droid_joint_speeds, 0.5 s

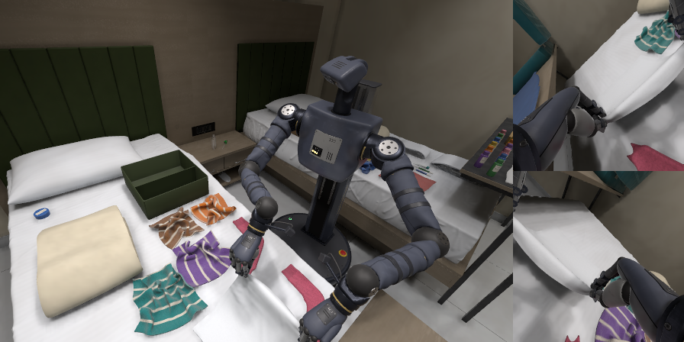R joints 56 1 -58 73 16 -77 49, 645 65 723, 8 1 -100, 99 13 8, 0, tips 18 39 125, 22 53 126, 8 51 126, -12 47 122, -28 49 109. L joints 51 48 -48 81 59 -55 7, 662 314 723, 8 -2 -100, -96 28 -8, 0, tips 16 -38 125, 22 -53 126, 5 -52 126, -12 -47 122, -28 -49 109. Torso joints 519. Base. Camera 998 371 1437, -64 -53 -56, -68 73 7

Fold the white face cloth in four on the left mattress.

[0.12, 0.04, 0.03, 0.15, 0.02, -0.14, 0.03, 1.00, 0.000, 0.000, 0.000, 0.000, 0.000, 0.000, 0.000, 0.000, 0.000, 0.000, 0.000, 0.000, 0.000, 0.000, 0.000, 0.12, 0.01, 0.06, 0.07, 0.05, -0.09, -0.02, 1.00, 0.000, 0.000, 0.000, 0.000, 0.000, 0.000, 0.000, 0.000, 0.000, 0.000, 0.000, 0.000, 0.000, 0.000, 0.000, 0.000, 0.000, 0.000, 0.000]
